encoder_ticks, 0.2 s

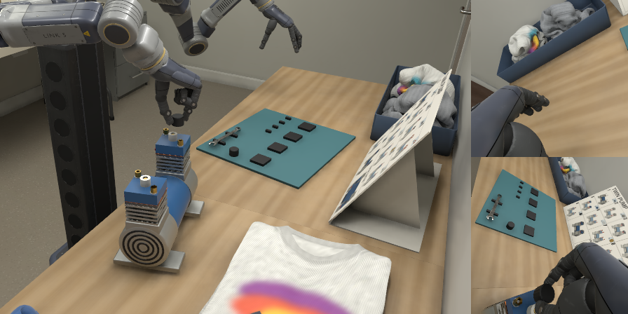R joints 86 95 -82 103 122 -69 -45, 408 -296 1020, 0 0 -100, 52 86 1, 11, tips 15 29 124, 16 63 126, 7 45 63, -10 42 56, -22 42 51. L joints 92 47 -51 116 50 -98 5, 374 447 975, 0 0 -100, -97 -26 0, 96, tips 15 12 123, 21 -106 124, 4 -106 125, -13 -107 122, -28 -104 102. Torso joints 552. Base. Camera 857 -1070 1425, -33 81 -49, 91 40 5
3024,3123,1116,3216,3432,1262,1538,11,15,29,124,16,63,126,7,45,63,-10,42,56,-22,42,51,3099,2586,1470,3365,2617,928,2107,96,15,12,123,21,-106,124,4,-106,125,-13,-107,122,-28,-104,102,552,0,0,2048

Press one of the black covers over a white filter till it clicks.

3033,3106,1111,3189,3425,1237,1498,0,16,43,120,18,49,121,7,44,63,-10,43,56,-21,41,51,3099,2586,1470,3365,2617,928,2106,96,15,12,123,21,-106,124,4,-106,125,-13,-107,122,-28,-104,102,552,0,0,2048
